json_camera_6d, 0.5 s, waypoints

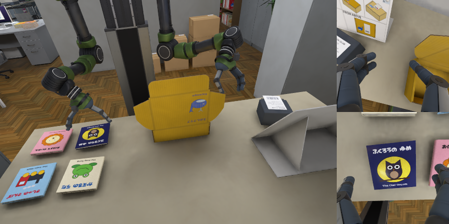R -359 59 822, 11 90 43, -98 16 -9, 126, tips 0 -91 135, 12 90 136, -12 89 137. L 270 -99 776, 20 98 -4, -95 19 -25, 73, tips 0 46 146, 12 -45 146, -12 -44 147. Base. Camera 595, -8 -79 -61
{"right": {"position": [-0.359, 0.059, 0.822], "rotation": [0.148, 0.412, -0.899, -0.983, 0.165, -0.086], "gripper": 0.126, "thumb": [0.000, -0.091, 0.135], "index": [0.012, 0.090, 0.136], "middle": [-0.012, 0.089, 0.137]}, "left": {"position": [0.270, -0.099, 0.776], "rotation": [0.234, -0.092, -0.968, -0.950, 0.188, -0.248], "gripper": 0.073, "thumb": [0.000, 0.046, 0.146], "index": [0.012, -0.045, 0.146], "middle": [-0.012, -0.044, 0.147]}, "base": [0.000, 0.000, 0.000]}

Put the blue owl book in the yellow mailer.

{"right": {"position": [-0.355, 0.104, 0.855], "rotation": [0.156, 0.410, -0.898, -0.981, 0.170, -0.093], "gripper": 0.126, "thumb": [0.000, -0.091, 0.135], "index": [0.012, 0.090, 0.136], "middle": [-0.012, 0.090, 0.136]}, "left": {"position": [0.270, -0.099, 0.776], "rotation": [0.234, -0.094, -0.968, -0.950, 0.188, -0.248], "gripper": 0.073, "thumb": [0.000, 0.045, 0.146], "index": [0.012, -0.044, 0.146], "middle": [-0.012, -0.044, 0.147]}, "base": [0.000, 0.000, 0.000]}
